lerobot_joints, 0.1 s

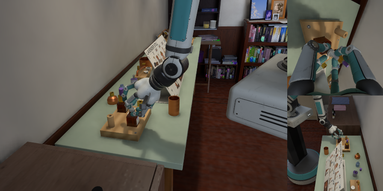R joints -17 37 135 -1 -36 38, 553 152 874, 67 21 -71, 73 -41 55, 38, tips 0 -33 147, 11 -5 140, 20 27 147, -9 10 140, -32 -10 147. Torso joints 722. Base. Camera 12 602 1258, 65 -62 -44, -71 -70 -5
{"j1.pos": -16.7, "j2.pos": 36.7, "j3.pos": 135.0, "j4.pos": -1.4, "j5.pos": -36.2, "j6.pos": 38.2, "grip.pos": 24, "thumb_x.pos": 0.0, "thumb_y.pos": -33.3, "thumb_z.pos": 146.9, "index_x.pos": 11.5, "index_y.pos": -5.1, "index_z.pos": 140.1, "middle_x.pos": 19.9, "middle_y.pos": 27.1, "middle_z.pos": 146.9, "ring_x.pos": -8.9, "ring_y.pos": 10.4, "ring_z.pos": 140.2, "little_x.pos": -31.7, "little_y.pos": -10.1, "little_z.pos": 146.7, "t1.pos": 722.5, "forward.pos": 0.0, "left.pos": 0.0, "turn_left.pos": 0.0}

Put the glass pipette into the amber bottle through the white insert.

{"j1.pos": -16.6, "j2.pos": 35.2, "j3.pos": 135.6, "j4.pos": -1.5, "j5.pos": -35.2, "j6.pos": 38.2, "grip.pos": 26, "thumb_x.pos": 0.0, "thumb_y.pos": -35.3, "thumb_z.pos": 146.9, "index_x.pos": 11.9, "index_y.pos": -4.6, "index_z.pos": 139.5, "middle_x.pos": 20.9, "middle_y.pos": 29.1, "middle_z.pos": 146.9, "ring_x.pos": -8.3, "ring_y.pos": 11.0, "ring_z.pos": 139.7, "little_x.pos": -33.7, "little_y.pos": -11.1, "little_z.pos": 146.7, "t1.pos": 722.5, "forward.pos": 0.0, "left.pos": 0.1, "turn_left.pos": 0.0}
